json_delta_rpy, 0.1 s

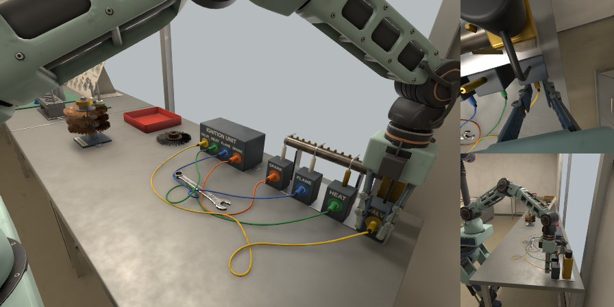R 600 -266 57, 0 -1 -100, -1 -100 1, 28. Base. Camera 115 -306 390, 66 60 -45, 69 -72 5

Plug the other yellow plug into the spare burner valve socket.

{"arm": {"position": {"x": -4.1, "y": 0.0, "z": 12.0}}}
